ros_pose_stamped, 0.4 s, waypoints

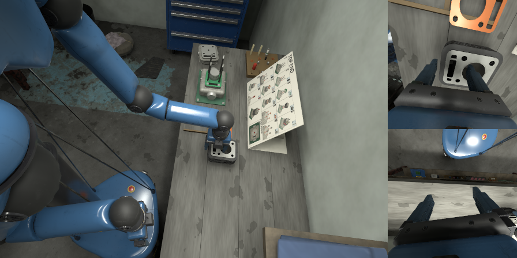R 218 -222 192, 10 0 -99, 0 100 0, 94. L 535 93 68, 0 0 -100, 97 -25 0, 70. Base. Camera 292 -368 1046, 14 50 -86, 99 -14 8
right_pose: {position: {x: 0.2177, y: -0.2218, z: 0.1924}, orientation: {x: 0.000, y: 0.999, z: 0.000, w: 0.051}}
right_gripper: {position: 0.0940}
left_pose: {position: {x: 0.5351, y: 0.0931, z: 0.0679}, orientation: {x: 0.790, y: 0.613, z: -0.001, w: 0.001}}
left_gripper: {position: 0.0700}
base: {forward: 0.0000, left: 0.0000, turn_left: 0.000}

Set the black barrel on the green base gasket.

right_pose: {position: {x: 0.2175, y: -0.2219, z: 0.1924}, orientation: {x: 0.000, y: 0.999, z: 0.000, w: 0.051}}
left_pose: {position: {x: 0.5352, y: 0.0931, z: 0.0596}, orientation: {x: 0.790, y: 0.613, z: 0.000, w: 0.001}}
base: {forward: 0.0000, left: -0.0001, turn_left: 0.000}
